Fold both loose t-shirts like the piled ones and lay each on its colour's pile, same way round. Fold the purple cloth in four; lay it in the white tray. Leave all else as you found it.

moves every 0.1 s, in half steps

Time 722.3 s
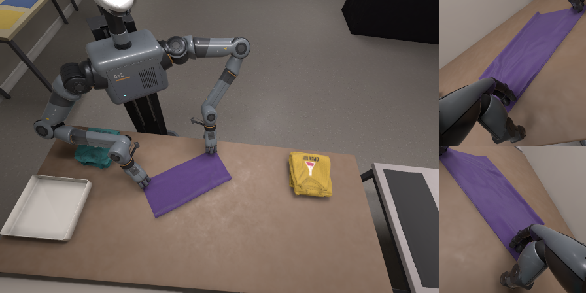C561 R416765350485598513571520433056t516510624i527583625m506583625r484584621e320710386 L504765400497598520479480596057t517490623i527416625m506416625r484416621e536654472

Rm500504500 L497500506m500497500
hold
Ri500501500r500501500
hold
R500500498i500499500r500499500 L500498498500502500500m500501500r500501500
R505490495496504498500i500499500r500499500 L502490496496506500500
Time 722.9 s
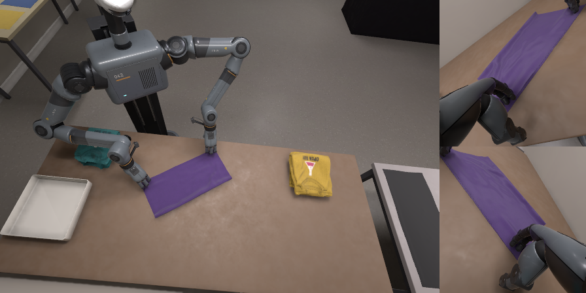C561 R416765350485598514572520433061t516508624i527585625m506586625r484586621e319709386 L504765400497598521481479596061t517492623i527414625m506414625r484414621e536654472

R511480489493508495500t501502500i500498500m500498500r500498500 L503480492494512499500t500498500i500502500m500502500r500502500
R520474482489514491500t501504500m500499500r500495500e508508501 L503474488490520499500t500495500m500501500r501506500
R529472473487520486500t500502500i500498500m500498500r500498500 L502476482488524501500t500497500m500502500r500502500
R539482462485522488500t500504500i500498500r500495500 L501486476486524500500t500496500i500502500r500505500
R546492453485524492500t500509500i500494500m500496500r500499500 L496496469486524502500t501492500i500505500m500504500r500501500
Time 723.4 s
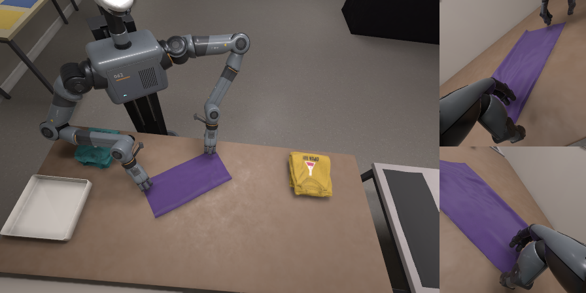C561 R424759342495600504561506421054t517512624i527582625m506584625r484581621e324713386 L505759395500599511500489599054t517488623i527417625m506417625r484419621e535651475

R553496446487524494500t500501500i500499500m500499500 L492500465485524504500t500499500i500501500m500501500
R558496438485524494500t500506500i500496500m500497500r500499500 L491500461485522504500t500494500i500504500m500503500r500501500
R560496433485524492500t500498500i500499500r500499500 L489500460483522504500t500502500i500501500
R560496433485526492500t500500499i500498500m500497500r500498500 L485500460483522504500t499500500i500503500m500503500r500502500
R558498434485526492500t500499500m500497500e573514476 L487500460485522504500t500498500m500501500
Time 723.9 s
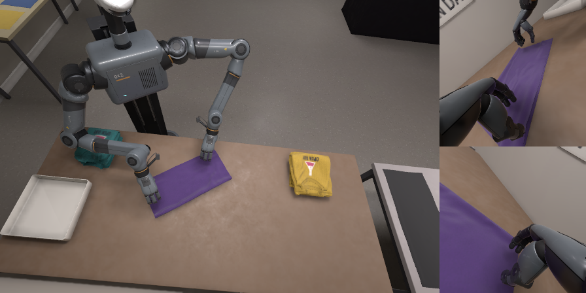C561 R440758324501600492540492409047t517515623i526578625m506580625r485579621e342722382 L501760384497600497522503598047t517485624i526421625m506421625r485421621e536657472

R556500438485524492500t500501500i500498500r500497500e569508476 L487500460486524502500t500493499i500504499m500502499r500503500
R551498444485524492500t500503500m500499500 L488502464484524502500t500499500i500501500m500501500
R544498453485524494500t500508499i500495499m500498499r500497500 L489500471483522504500t500495500i500504500m500503500r500503500
R532498466485524494500t500501500i500499500m500499500 L494500479485522504500t500501500i500501500m500502500
R521500478485522492500t500506500i500495500m500497500 L498500486485522504500t500498500i500501500m500501500
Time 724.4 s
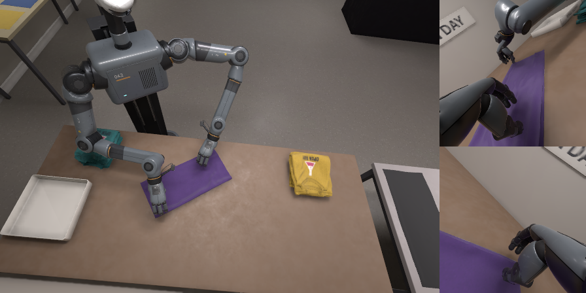C561 R450758312502598480520479404039t517520623i526575624m506577624r485576621e360723377 L498760376493599486541515590039t517479623i526425624m506423625r485424621e536666471

R509504489489516495500t500498500i500501500m500498500 L499504494490514503500t500502500m500501500
R502508496494508497500t500498500m500499500 L498506498494506501500
R500514498i500502500 L500510498t500502500m500501500
R498520500 L500516500
R498526500 L498520500
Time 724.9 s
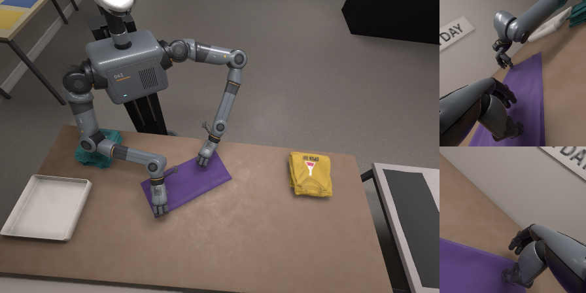C561 R452761310503597474512474404040t517519623i526575625m506575624r485576621e363724379 L498763375490598482547521586040t517481623i526425624m506424624r485425621e535672473

R500528500 L500520500
R500524500 L502516500
R500516500 L500514502
R498508502
hold
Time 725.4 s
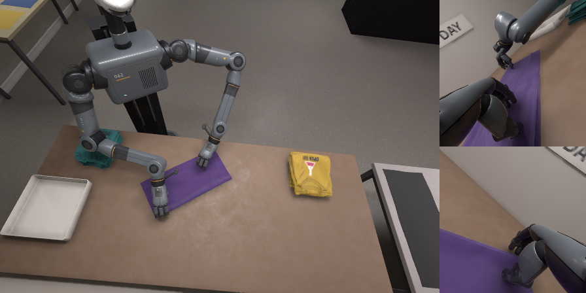C561 R452765310503597474512474404039t517520623i526575625m506575624r485576621e363725379 L498766375490598482547521586040t517481623i526425624m506424624r485425621e534675473

R500504500
Rt500498501
hold
L500502498
R500506498 L500504498
R503506494500494500500t500497500 L496504500500494500500t500501501
R505506491500490500500 L492504501500488500500
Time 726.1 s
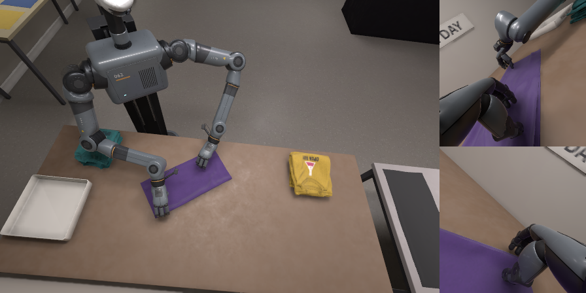C561 R452765310504597474514474404040t516519624i526575625m506575624r485576621e363724379 L498767375491598482546521587040t516481623i526425624m506424624r485425621e534676473

R510506483500486500500t501497500 L483504504500486500500
R517506476500484500500e501488476 L477506505500484500500t501501500
R521506472500484500500 L473504505500484500500t502502500
R523506473500484500500 L471504505500484500500
R523504477500484500500 L471504503500482502500
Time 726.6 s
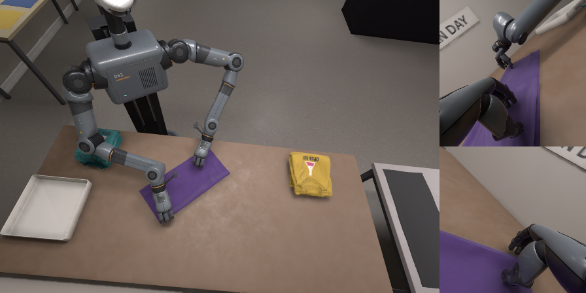C561 R458765304508597476529475408042t516517623i526575625m506575624r485576621e364722374 L491767376494598481532520593040t517481624i526425624m506424624r485425621e532680477

R521504478498484500500t501500500 L471504503500482502500
R520504480498484500500 L471504503500482500500e491522505
R522504480500484500500t501501501 L474504501500482500500t501502500e492522501
R524504483500482500500 L472504499500484502500e490526503
R522504484500482500500 L472504499500482502500
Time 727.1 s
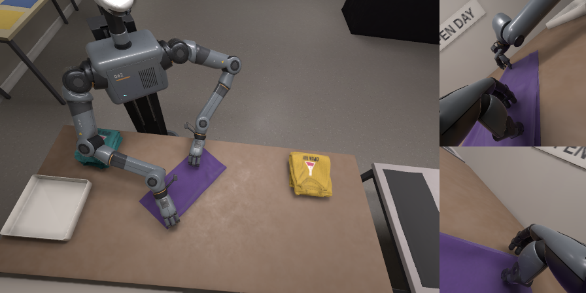C561 R464765299511597477543475413041t517518624i526575625m506575624r485576621e366719369 L484767377497598480517520596040t517481623i526425624m506424624r485425621e530685479

R522504484500482500500 L472502499500482500500
R522504484498484500500 L472502499500482500500
R524504485498484500500 L472502497500482500500t501502500
R523504489500484500500t500500499 L472502495500484500500t501502501
R519504490500486500500 L476502495500486500500
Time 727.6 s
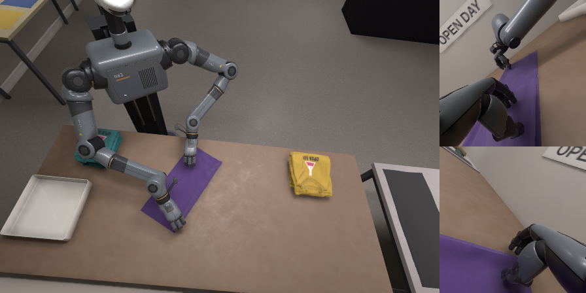C561 R469765296514597479554474420041t517518624i526575625m506575624r485576621e369715365 L477767376500598480503520598041t517482623i526425624m506424624r485425621e527693478

R513502493500490498500t500501499 L484502496500490500500
R507502495 L492502499
L496502500500498500500
hold
Lt500502500
R500500500500498500500
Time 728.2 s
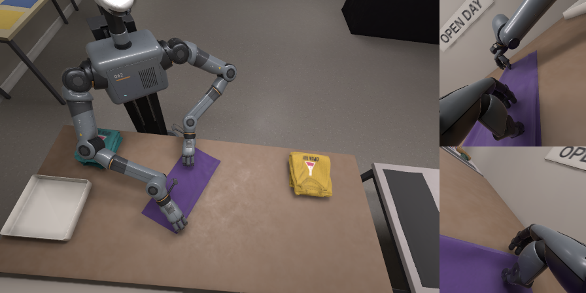C561 R471766295515597479558474422040t517519623i526575625m506575624r485576621e370714364 L475767376501598480498520598041t517482624i526425624m506424624r485425621e525696477

R504500498500496500500t500500501 L494504499500496502500
R511502495498494500500 L488504497500492502500
R517502494500488500500 L480504496500488500500t501502499
R521504494500486500500 L477504493500486500500
R523504493500484500500 L475502491500484500500
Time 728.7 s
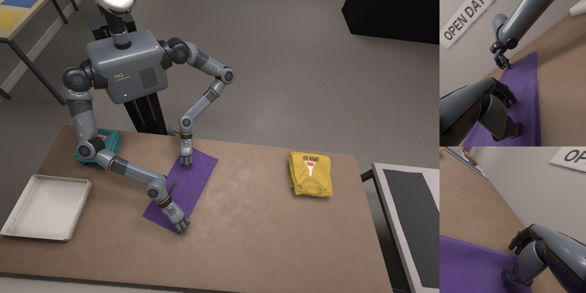C561 R475765295517597480564474427040t517518624i526575625m506575624r485576621e372712362 L471767375503598480491520597041t517482623i526425624m506424624r485425621e522701476

R523504495500484500500 L475502489500484500500
R523504495500484500500 L475502489500484500500t500501501
R523502497500484500500 L475502491500484500500
R523504497500484500500t500500499 L475502489500484500500e474530479
R520502498500486498500 L475502489500484500500e475530477
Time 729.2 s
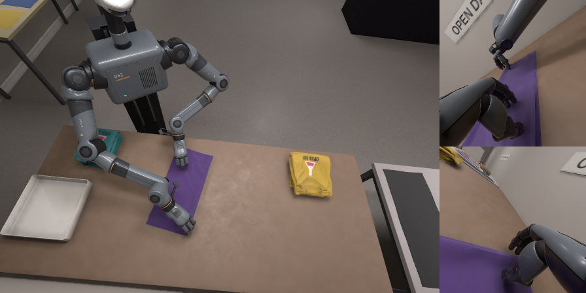C561 R481766294519597484574475438040t517519624i526575625m506575624r485576621e376707357 L464767373506598480476520595041t517482623i526425624m506424624r485425621e515710472

R522502499500486498500 L475504487500484500500
R522500499500484500500t500499500 L475504487500486500500t501501500
R522500501498484500500 L475504487500486500500
R520500500498486500500 L477504487500484500500
R520500502500486500500 L477504487500484500500
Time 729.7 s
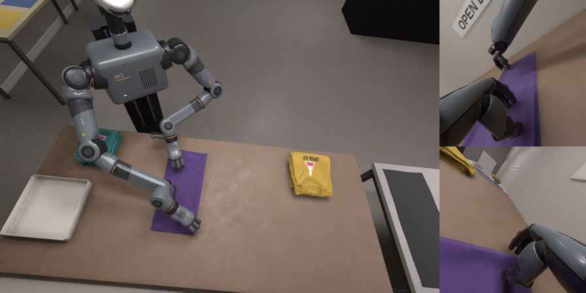C561 R486766294521597486582474449041t517518623i526575625m506575624r485576621e380702354 L458767369508598481463521591040t517481623i526425624m506424624r485425621e507718466

R520500502500484498500 L478504485500484500500t501502501
R520500504500484498500 L478504483500486500500
R518500504500486500500t500501501 L478504483500486500500
R514500502500490500500 L481504488500488500500
R512500501500492500500 L487504490500492500500
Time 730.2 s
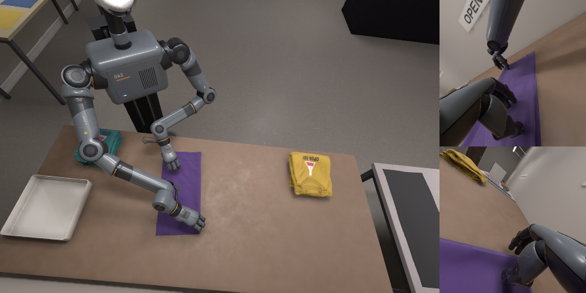C561 R491766295524597489588474460041t517518624i526575625m506575624r485576621e385696351 L452767366510598483452520585040t517481624i526425624m506424624r485425621e498724460

R506500501 L495504495500496500500
L498504498t501503500
hold
Rt500500499
R500496500 L500500498
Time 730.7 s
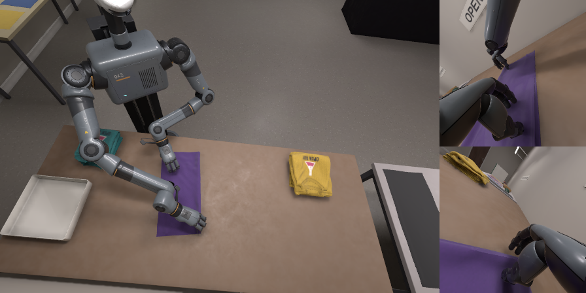C561 R492766295524597489589474462040t517518624i526575625m506575624r485576621e386695350 L451767365511598483450520584040t517481624i526425624m506424624r485425621e496724459

R498478500 L502482498t502503500e509494495
R496458500t500499500 L506462499t501504500r500499500e513492493
R490452501502504500500e470482482 L510450499500504500500t500501500
R481456506504510502500t500497500i500502500m500503500r500502500 L516454500502508500500t499501500i500498500m500498500r500498500
R467472510506518503500t500498500 L529466497502512502500t499500500
